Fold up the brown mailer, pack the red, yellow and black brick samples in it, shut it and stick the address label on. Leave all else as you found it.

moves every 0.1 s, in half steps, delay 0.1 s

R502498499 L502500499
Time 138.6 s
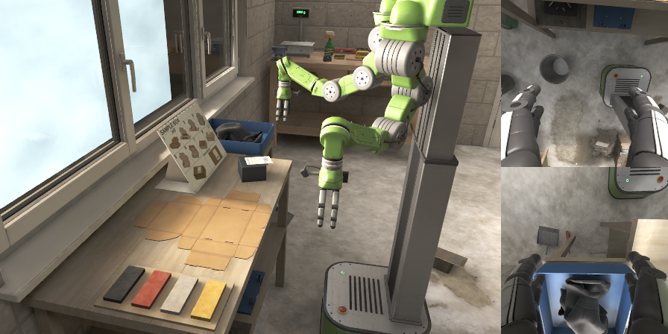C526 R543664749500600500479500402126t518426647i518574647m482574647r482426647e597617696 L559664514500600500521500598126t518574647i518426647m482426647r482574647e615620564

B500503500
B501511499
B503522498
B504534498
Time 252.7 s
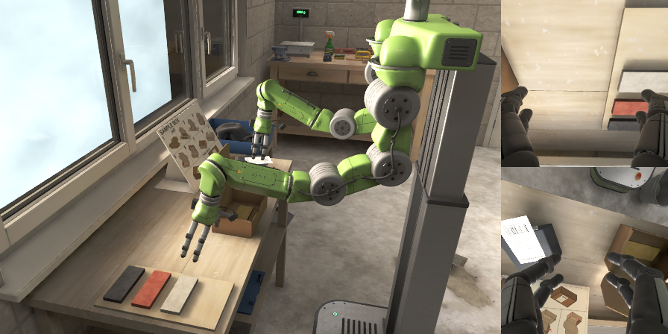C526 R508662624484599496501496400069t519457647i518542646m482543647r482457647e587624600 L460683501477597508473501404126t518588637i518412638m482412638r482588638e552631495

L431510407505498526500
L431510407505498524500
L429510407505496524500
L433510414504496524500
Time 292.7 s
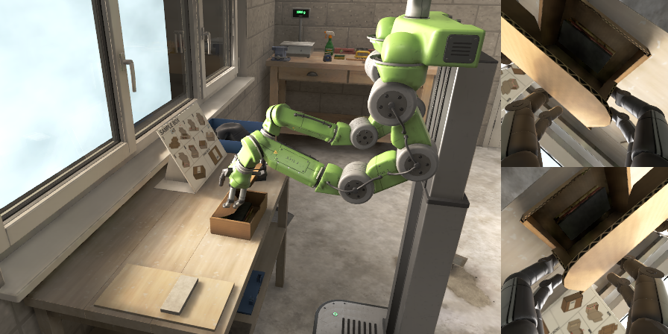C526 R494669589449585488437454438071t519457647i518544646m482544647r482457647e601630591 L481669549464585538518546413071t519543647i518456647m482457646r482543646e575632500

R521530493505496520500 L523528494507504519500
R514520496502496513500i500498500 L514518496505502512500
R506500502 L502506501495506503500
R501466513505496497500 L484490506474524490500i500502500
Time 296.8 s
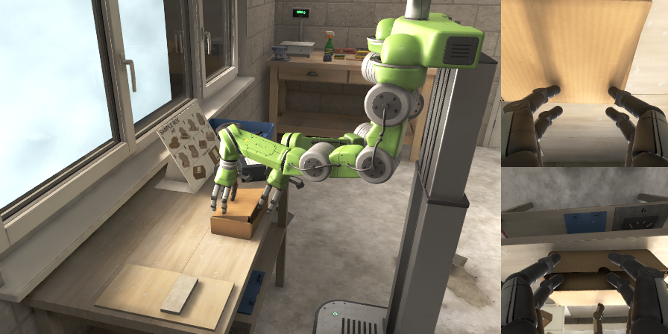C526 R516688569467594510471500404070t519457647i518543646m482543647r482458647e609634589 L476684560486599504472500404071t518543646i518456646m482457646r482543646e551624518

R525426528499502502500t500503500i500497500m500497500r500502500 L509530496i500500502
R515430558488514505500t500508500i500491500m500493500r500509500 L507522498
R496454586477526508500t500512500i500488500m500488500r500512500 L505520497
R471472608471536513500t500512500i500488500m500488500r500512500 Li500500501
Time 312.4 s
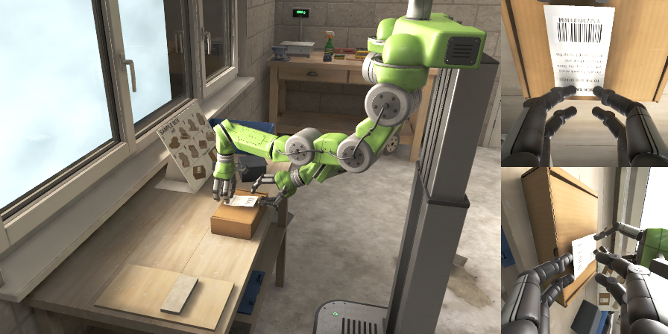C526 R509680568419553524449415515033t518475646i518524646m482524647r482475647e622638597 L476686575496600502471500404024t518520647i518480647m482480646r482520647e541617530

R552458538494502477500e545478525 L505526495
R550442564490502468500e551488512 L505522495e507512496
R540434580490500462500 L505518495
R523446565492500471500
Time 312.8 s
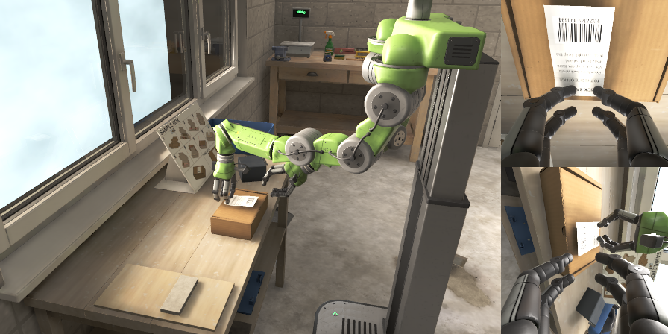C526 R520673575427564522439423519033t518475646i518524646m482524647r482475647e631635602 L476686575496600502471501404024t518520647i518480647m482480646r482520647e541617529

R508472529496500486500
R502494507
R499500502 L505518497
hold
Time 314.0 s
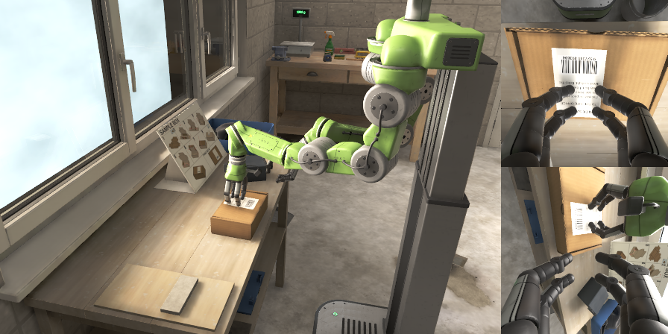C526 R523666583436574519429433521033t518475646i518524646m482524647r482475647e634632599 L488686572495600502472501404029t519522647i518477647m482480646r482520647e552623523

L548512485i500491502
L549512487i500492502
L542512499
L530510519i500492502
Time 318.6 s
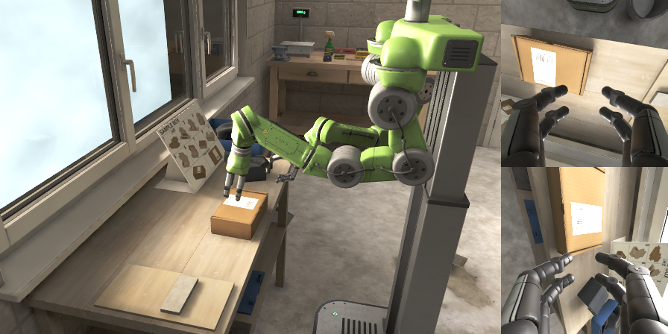C526 R523666584436574519429433521033t518475646i518524646m482524647r482475647e634632599 L487657535485597519486517402050t518533646i518467647m482467646r482533647e566621502

done
